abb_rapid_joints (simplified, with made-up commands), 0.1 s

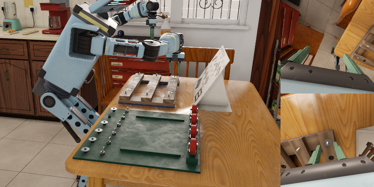R joints 113 -2 -78 60 76 -96 -17, 578 45 845, 0 0 -100, 98 -20 0, 40. L joints 140 69 -84 109 104 -109 43, 449 377 1019, 0 0 -100, 0 -100 0, 110. Torso joints 339. Base. Camera 311 -1791 1338, 3 94 -33, 100 -2 2
T_ROB_R: MoveAbsJ [113.1,-2.3,-78.1,60.3,76.5,-96.0,-17.3], v10, fine, tool0;
T_ROB_R: g_MoveTo 40.1;
T_ROB_L: MoveAbsJ [140.0,68.6,-84.4,108.7,103.8,-108.9,42.7], v10, fine, tool0;
T_ROB_L: g_MoveTo 110.0;
Set_torso [339.0];
Set_base [0.0,0.0,0.0];

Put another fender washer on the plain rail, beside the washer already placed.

T_ROB_R: MoveAbsJ [114.9,2.4,-77.8,68.1,79.2,-98.2,-14.6], v400, fine, tool0;
T_ROB_R: g_MoveTo 45.0;
T_ROB_L: MoveAbsJ [140.0,68.5,-84.5,108.7,103.8,-108.9,42.8], v10, fine, tool0;
